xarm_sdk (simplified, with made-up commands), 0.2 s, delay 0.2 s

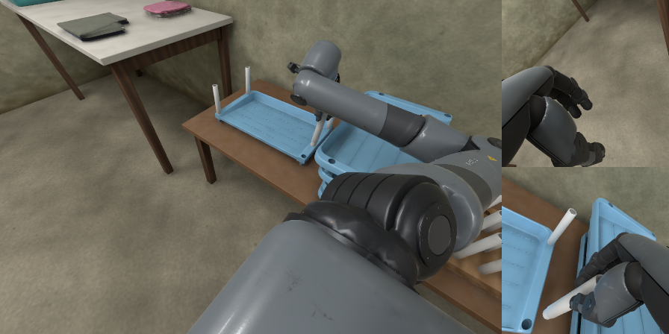R 269 -624 738, 0 1 -100, -27 -96 0, 11, tips 20 33 123, 25 60 125, 6 61 124, -14 43 57. L 650 215 825, -1 0 -100, -99 16 1, 46, tips 17 -16 123, 26 -78 124, 6 -78 124, -15 -79 121. Base. Head -50 50. Camera 100 -59 1127, 41 -49 -77, -77 -64 0
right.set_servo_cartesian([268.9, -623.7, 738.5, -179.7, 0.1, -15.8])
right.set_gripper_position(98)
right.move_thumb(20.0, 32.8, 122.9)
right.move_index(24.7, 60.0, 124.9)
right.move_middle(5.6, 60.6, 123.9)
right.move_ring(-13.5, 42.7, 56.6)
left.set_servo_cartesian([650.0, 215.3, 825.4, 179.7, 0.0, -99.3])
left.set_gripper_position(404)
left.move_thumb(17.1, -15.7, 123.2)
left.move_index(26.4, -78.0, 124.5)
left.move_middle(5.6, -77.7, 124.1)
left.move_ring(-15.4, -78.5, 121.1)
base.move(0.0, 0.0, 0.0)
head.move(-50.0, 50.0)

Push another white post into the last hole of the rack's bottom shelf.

right.set_servo_cartesian([268.6, -621.9, 696.6, -179.6, -0.1, -17.0])
right.set_gripper_position(0)
right.move_thumb(26.6, 79.8, 92.9)
right.move_index(22.6, 31.5, 110.6)
right.move_middle(5.6, 36.5, 109.2)
right.move_ring(-13.3, 42.0, 56.3)
left.set_servo_cartesian([649.9, 215.2, 825.2, 179.7, 0.0, -99.3])
left.set_gripper_position(406)
left.move_thumb(17.1, -15.4, 123.3)
left.move_index(26.0, -78.2, 124.5)
left.move_middle(5.6, -77.8, 124.2)
left.move_ring(-15.7, -78.3, 121.1)
